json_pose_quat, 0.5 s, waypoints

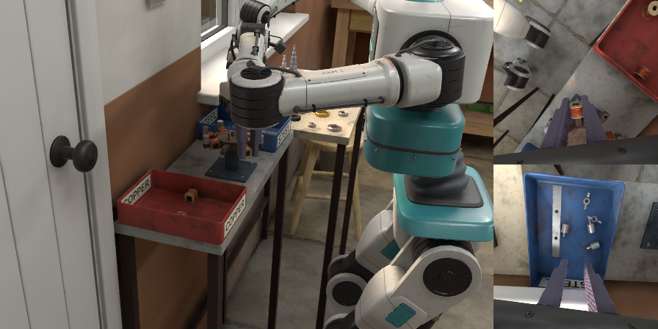R 480 -204 88, 19 -2 -98, 21 98 2, 30. L 394 67 86, 0 0 -100, 79 62 0, 21. Base. Camera 211 1196 619, 14 -88 -44, -98 -18 4
{"right": {"position": [0.480, -0.204, 0.088], "rotation": [0.094, 0.105, 0.990, 0.001], "gripper": 0.030}, "left": {"position": [0.394, 0.067, 0.086], "rotation": [0.003, 0.437, 0.899, -0.001], "gripper": 0.021}, "base": [0.000, 0.000, 0.000]}

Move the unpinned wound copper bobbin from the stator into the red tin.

{"right": {"position": [0.487, -0.090, 0.139], "rotation": [0.020, 0.361, 0.932, 0.004]}, "left": {"position": [0.380, 0.096, 0.086], "rotation": [-0.001, 0.437, 0.899, -0.001], "gripper": 0.000}}
